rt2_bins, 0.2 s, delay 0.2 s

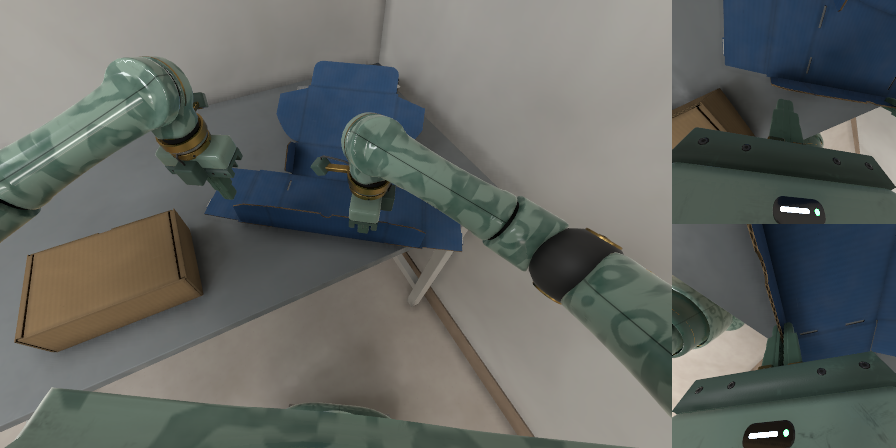R 474 -20 60, 3 -1 -100, 100 -9 3, 3. L 481 234 127, 9 -13 -99, -11 -99 12, 0. Base. Camera 144 6 543, 56 5 -83, 9 -100 0

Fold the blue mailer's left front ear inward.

0 127 130 127 128 128 124 255 128 128 128 128 128 128 254 128 128 128
